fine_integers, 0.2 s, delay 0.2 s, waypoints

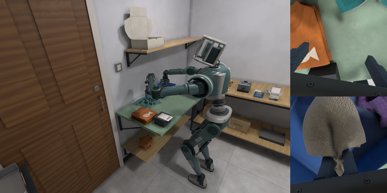R 663 -240 84, 15 -1 -99, -58 -81 -8, 15. L 510 205 180, -1 0 -100, -43 -90 0, 110. Base. Camera -296 1209 806, 60 -67 -43, -76 -64 -7
66292,-23991,8432,-29437,9575,-2296,1537,50955,20472,18002,-30635,6877,124,11000,0,0,0

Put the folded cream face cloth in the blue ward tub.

65476,-23330,5235,-29637,9701,-1590,887,50928,20460,18016,-30635,6873,118,11000,-1,-14,0
